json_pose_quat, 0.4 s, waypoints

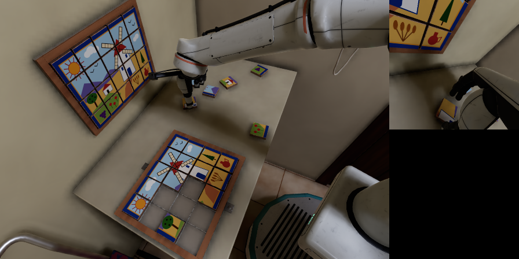R 743 37 883, 0 1 -100, 77 -63 0, 67, tips 21 23 177, 33 110 178, 9 111 178, -14 57 94, -30 56 85. Base. Camera 291 413 1437, 46 -39 -79, -72 -69 -8
{"arm": {"position": [0.743, 0.037, 0.883], "rotation": [0.004, -0.904, -0.427, -0.003], "gripper": 0.067, "thumb": [0.021, 0.023, 0.177], "index": [0.033, 0.110, 0.178], "middle": [0.009, 0.111, 0.178], "ring": [-0.014, 0.057, 0.094], "little": [-0.030, 0.056, 0.085]}, "base": [0.000, 0.000, 0.000]}

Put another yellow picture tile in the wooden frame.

{"arm": {"position": [0.741, 0.037, 0.861], "gripper": 0.051, "thumb": [0.022, 0.030, 0.177], "index": [0.033, 0.100, 0.178], "middle": [0.009, 0.100, 0.178]}, "base": [0.001, 0.001, 0.000]}
